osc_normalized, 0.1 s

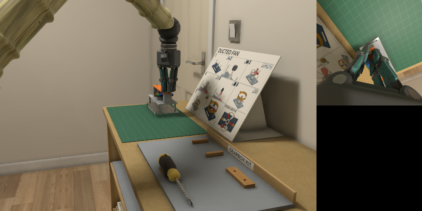R 875 -308 116, 0 0 -100, 0 100 0, 15. Base. Camera -169 -917 360, 82 52 -25, 53 -85 -1

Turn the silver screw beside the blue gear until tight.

[-0.006, 0.012, 0.001, -0.001, -0.001, 0.346, 0.74, 0.000, 0.000, 0.000]
